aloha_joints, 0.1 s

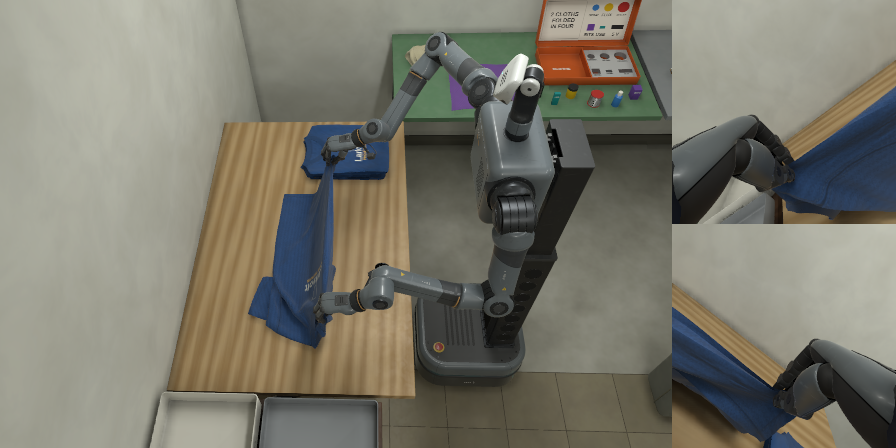R joints 52 80 -93 110 -19 -38 119, 595 -266 220, 38 1 -93, 93 2 38, 0, tips 16 36 124, 24 51 125, 6 51 125, -13 48 121. L joints -4 19 1 112 12 -49 9, 583 341 223, 37 1 -93, -93 -2 -37, 0, tips 16 -38 125, 24 -54 125, 6 -52 127, -13 -48 121. Torso joints 815. Base. Camera 443 1104 1758, 6 -58 -81, -100 -4 -5
[-0.073, 0.325, 0.009, 1.956, 0.206, -0.849, 0.156, 0.00, 0.016, -0.038, 0.125, 0.024, -0.054, 0.125, 0.006, -0.052, 0.127, -0.013, -0.048, 0.121, 0.900, 1.405, -1.617, 1.917, -0.331, -0.666, 2.075, 0.00, 0.016, 0.036, 0.124, 0.024, 0.051, 0.125, 0.006, 0.051, 0.125, -0.013, 0.048, 0.121, 0.815, 0.000, 0.000, 0.000]

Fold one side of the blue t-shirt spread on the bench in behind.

[-0.126, 0.313, 0.004, 1.971, 0.198, -0.813, 0.146, 0.00, 0.021, -0.070, 0.110, 0.023, -0.035, 0.117, 0.006, -0.039, 0.120, -0.013, -0.048, 0.121, 0.857, 1.407, -1.613, 1.925, -0.376, -0.674, 2.102, 0.00, 0.021, 0.067, 0.110, 0.023, 0.031, 0.116, 0.006, 0.043, 0.120, -0.013, 0.048, 0.121, 0.815, 0.000, 0.000, 0.000]
